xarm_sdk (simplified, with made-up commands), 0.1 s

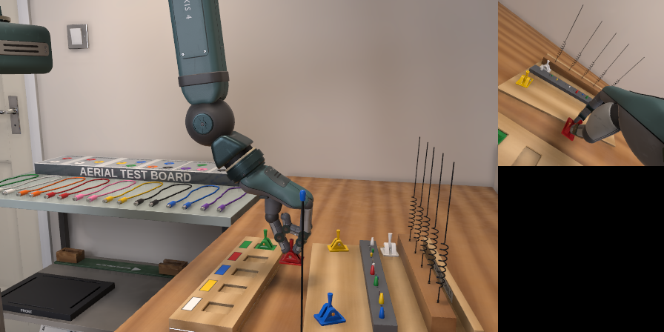R 184 -517 68, 12 -3 -99, 5 -100 3, 0, tips 15 38 124, 16 55 125, 7 44 66. Base. Camera -522 -756 342, 90 40 -19, 40 -92 -1
arm.set_servo_cartesian([183.8, -517.2, 67.6, 178.2, -6.7, 2.9])
arm.set_gripper_position(0)
arm.move_thumb(15.3, 38.0, 124.1)
arm.move_index(16.1, 55.3, 125.3)
arm.move_middle(6.7, 43.8, 66.4)
base.move(0.0, 0.0, 0.0)

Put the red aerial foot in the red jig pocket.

arm.set_servo_cartesian([199.3, -473.5, 67.6, 179.5, -9.2, 1.9])
arm.move_thumb(16.1, 42.2, 122.7)
arm.move_index(16.6, 51.1, 124.0)
arm.move_middle(6.6, 43.7, 67.1)
